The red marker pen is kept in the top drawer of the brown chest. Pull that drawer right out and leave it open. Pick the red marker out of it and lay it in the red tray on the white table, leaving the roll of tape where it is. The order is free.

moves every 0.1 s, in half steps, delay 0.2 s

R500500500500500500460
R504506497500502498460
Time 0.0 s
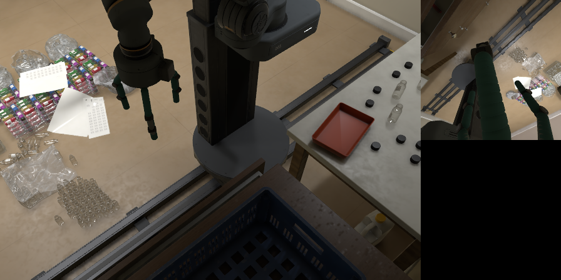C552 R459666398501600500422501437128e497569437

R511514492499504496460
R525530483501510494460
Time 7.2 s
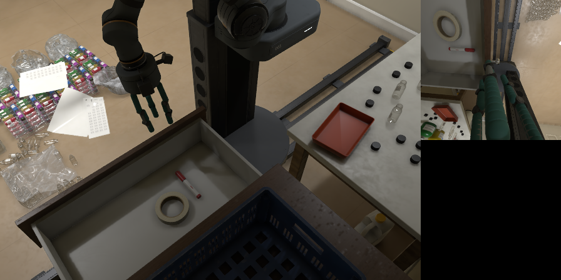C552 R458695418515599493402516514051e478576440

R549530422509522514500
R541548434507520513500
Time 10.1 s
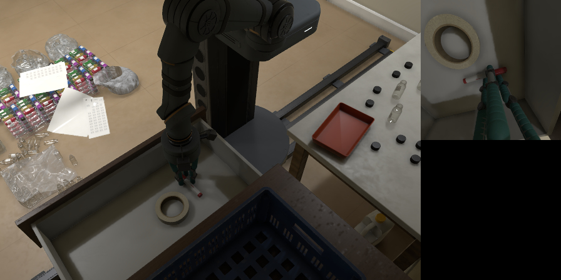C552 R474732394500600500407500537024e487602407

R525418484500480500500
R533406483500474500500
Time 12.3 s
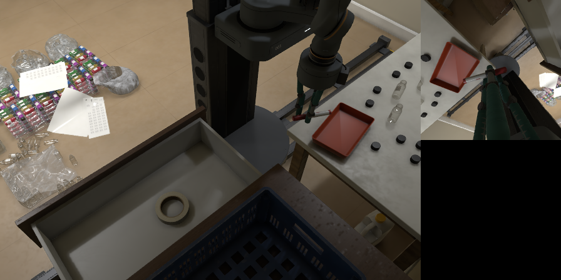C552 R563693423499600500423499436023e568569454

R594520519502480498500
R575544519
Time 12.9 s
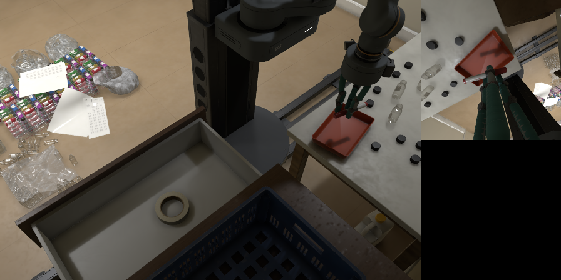C552 R591698429499600500438499422023e583574458

hold
hold
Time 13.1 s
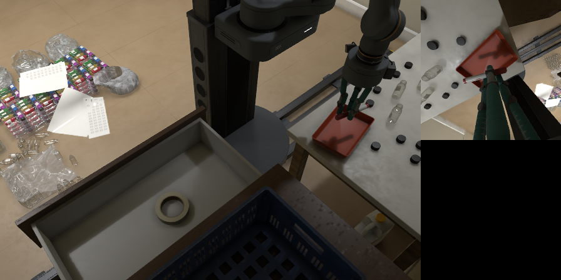C552 R592700429499600500438499422023e584575457

R498512500
R496526499500496500500
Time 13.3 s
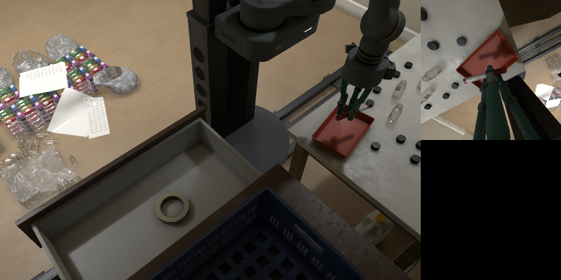C552 R592700429499600500438500422023e584575457

R491548498500494500500
R487562497500492500500
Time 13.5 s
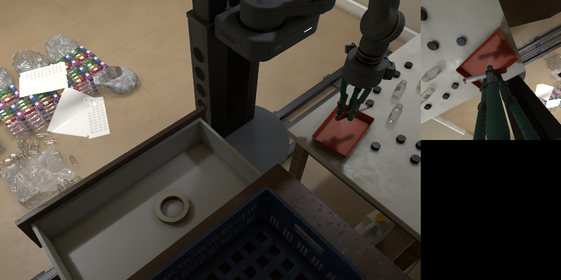C552 R592701429499600500438500422023e584575456

R489558498
R494544499500496498500
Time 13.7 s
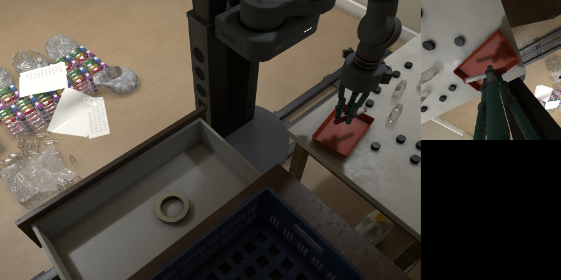C552 R591706429499600500439500420023e585578452

R498534498
R498530500
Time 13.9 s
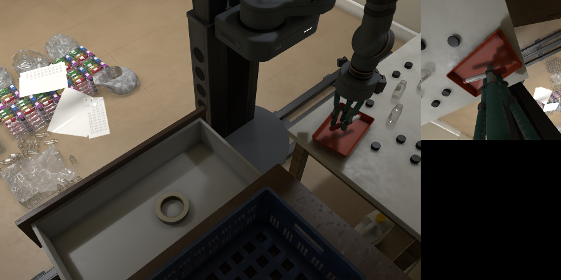C552 R590713429499600501441500419023e585583447

R500526500
R500520500
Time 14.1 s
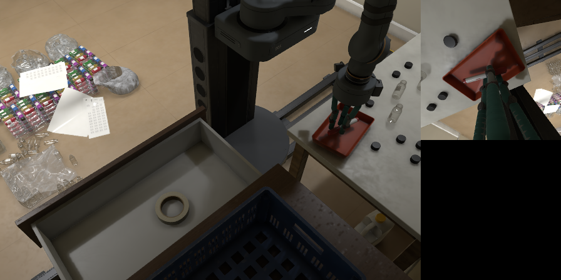C552 R589717428500600500442500418023e585586444

R500512500
R500504500e502506508
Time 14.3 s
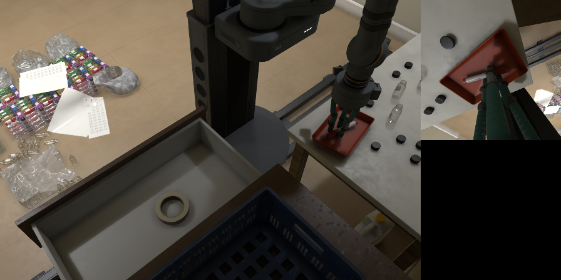C552 R589720429500600500442500418023e586588442

Re500504508
hold
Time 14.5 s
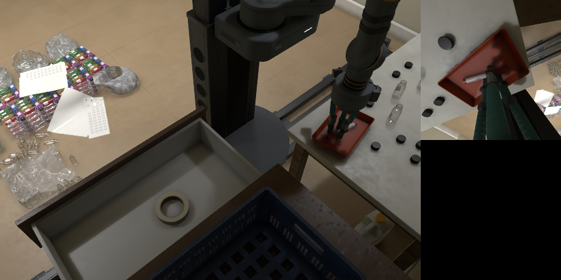C552 R589721428500600500442500418023e586589441

hold
R500500500500500500525
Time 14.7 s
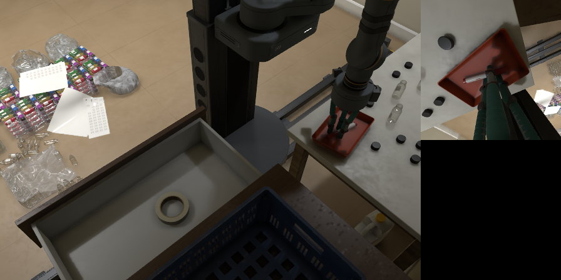C552 R589721428500600500442500418023e586589442

R500496500
R500486500
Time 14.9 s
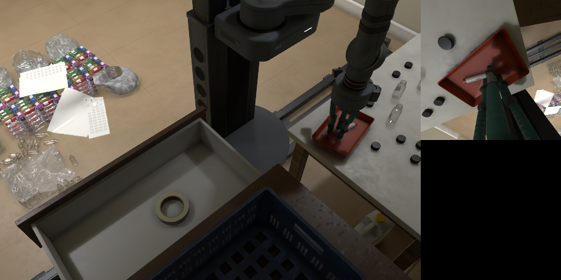C552 R589721428500600500442500418023e586589442

R500474500
R500456500
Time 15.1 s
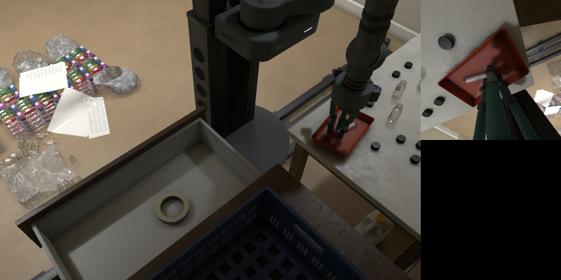C552 R589720428500600500442500418027e586589442

R498438500500500500534
R494426501
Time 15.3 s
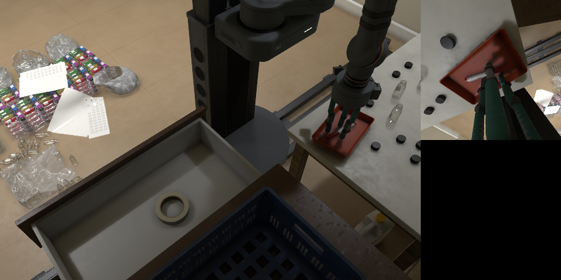C552 R589718428500600500442500418042e585587444

R489422504
R483418506
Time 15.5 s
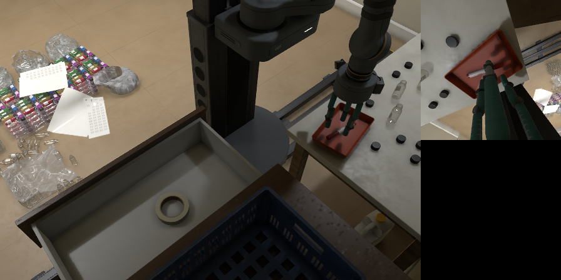C552 R589711428500600500442500418052e584582448

R481422506
R485442505
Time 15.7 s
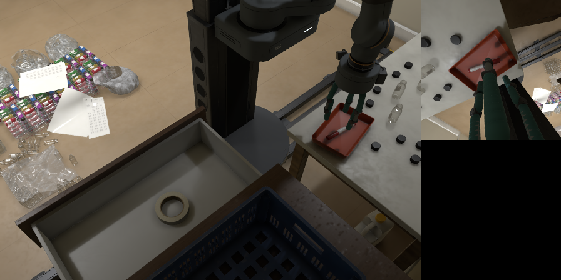C552 R588703429500600500442500418068e582576455

R493464504
R496484501
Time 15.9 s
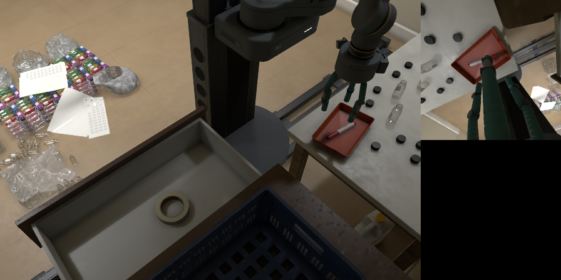C552 R586694429501600500442500418076e579571462

R498496500500500502500
R500500500
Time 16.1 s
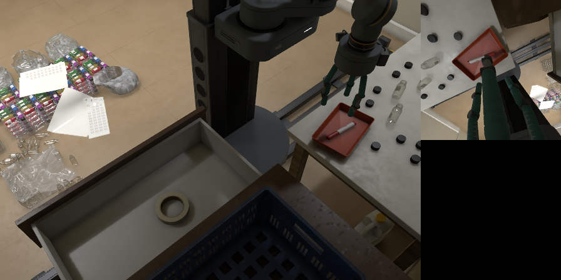C552 R585690430501600500442500418076e578569465

hold
hold
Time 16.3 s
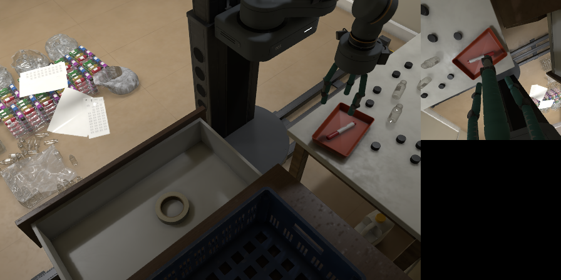C552 R585689430500600500442500418076e578569466

hold
hold
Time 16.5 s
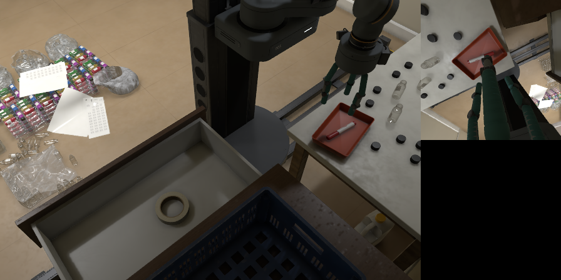C552 R585689430500600500442500418076e578569466

hold
hold
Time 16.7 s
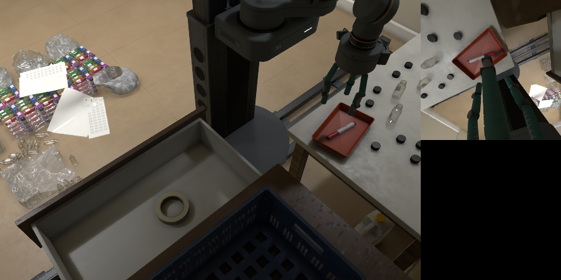C552 R585689430500600500442500418076e578569466

hold
hold
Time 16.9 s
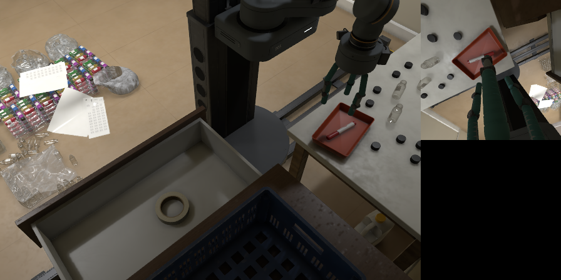C552 R585689430500600500442500418076e578569466

hold
hold
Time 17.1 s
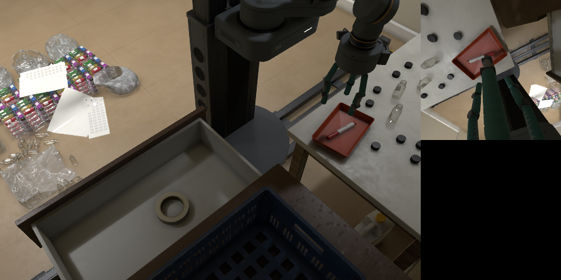C552 R585689430500600500442500418076e578569466

done
